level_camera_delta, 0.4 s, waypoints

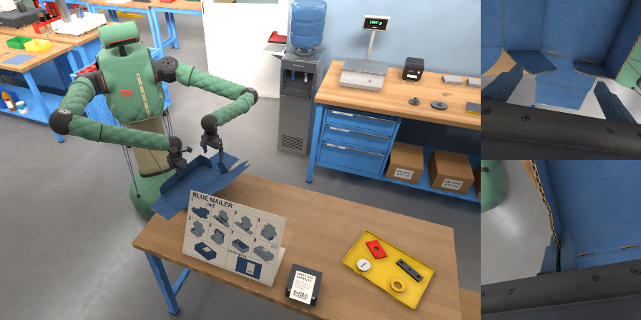R -379 1162 1245, -1 100 0, 79 1 -62, 3. L -191 1085 1315, 0 100 0, -79 0 61, 108. Base. Camera 1212, -3 65 76, 100 4 0

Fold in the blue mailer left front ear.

R500502500500500500498 L517527492500500500500 B500500500
